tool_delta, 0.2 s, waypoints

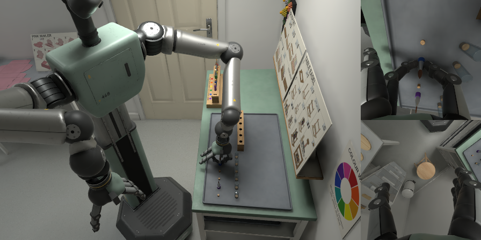R -266 691 360, 0 100 0, 72 0 70, 126, tips 0 -75 145, 23 74 147, 0 74 147, -23 74 147. L 64 1080 778, -8 100 2, 99 8 -15, 7, tips 0 14 144, 23 -90 139, 0 -11 146, -23 -92 138. Base. Camera 1114, -9 70 71, 99 12 0

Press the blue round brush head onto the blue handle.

R500500500 L502499483500500500493t500480490i500501500m500531482r500507504 B500500500
